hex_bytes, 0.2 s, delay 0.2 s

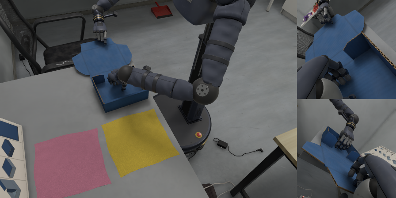R -203 809 1054, 12 84 -52, 19 -54 -82, 21, tips 17 22 106, 17 73 108, 6 44 74, -10 40 66, -21 39 60. L -89 814 751, -3 100 6, 44 7 -89, 28, tips 15 -25 124, 21 -68 125, 4 -68 125, -13 -69 121, -28 -70 109. Base. Camera 1633, 4 77 64, 100 -6 0

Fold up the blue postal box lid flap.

8067C785D800800800C6E800800800800800800800800800800800800800800800800800800800800800B208067F4808800800800800800800800800800800800800800800800
